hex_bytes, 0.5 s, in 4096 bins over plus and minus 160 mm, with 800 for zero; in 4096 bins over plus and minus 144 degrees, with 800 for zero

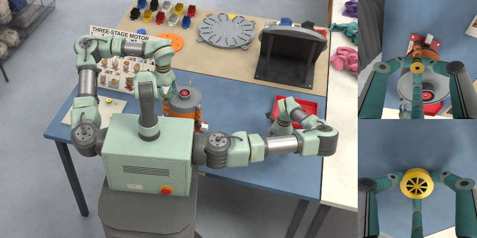R 432 1396 1131, 0 100 0, 100 0 7, 52, tips 0 -35 145, 29 17 145, -30 16 145. L -65 1168 1206, 0 100 0, -51 0 86, 19, tips 0 17 145, 15 -9 146, -15 -9 146. Base. Camera 2211, 0 74 68, 100 0 0

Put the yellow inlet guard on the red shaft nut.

800800800800800800BBE80080080080080080080080080080E7FB8048007FFB50F86800800800800800800800800800800800800
